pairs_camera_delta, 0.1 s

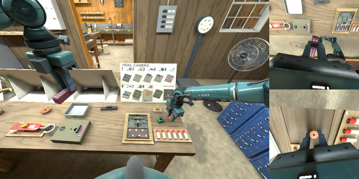R 236 183 621, 0 80 61, 24 59 -77, 27. L -237 -9 335, -2 78 62, 97 17 -18, 21. Base. Head 0 37. Camera 1399, 0 -80 -60

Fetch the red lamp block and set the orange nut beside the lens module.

R: position x=+0 y=+1 z=+1 rotation rx=-0.1 ry=+0.0 rz=+0.0 grip=-10 | L: position x=+0 y=-1 z=+1 rotation rx=-0.1 ry=+0.0 rz=+0.0 grip=-11 | base forward=+0 left=+0 turn_left=+0.0 | head pan=+0.1 tilt=-0.1
